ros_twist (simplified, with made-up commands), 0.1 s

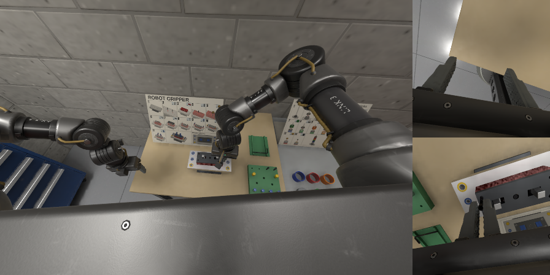R 372 -100 146, 0 0 -100, 22 97 0, 8. L 336 317 151, 0 0 -100, 0 -100 0, 76. Base. Camera 118 -4 793, 51 -3 -86, -6 -100 0

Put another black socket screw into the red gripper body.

right_twist: {linear: {x: 0.000, y: -0.001, z: -0.059}, angular: {x: 0.00, y: 0.00, z: 0.00}}
right_gripper: {position: 0.000}
left_twist: {linear: {x: 0.000, y: 0.000, z: 0.000}, angular: {x: 0.00, y: 0.00, z: 0.00}}
left_gripper: {position: 0.076}
cmd_vel: {linear: {x: 0.000, y: 0.000}, angular: {z: 0.00}}
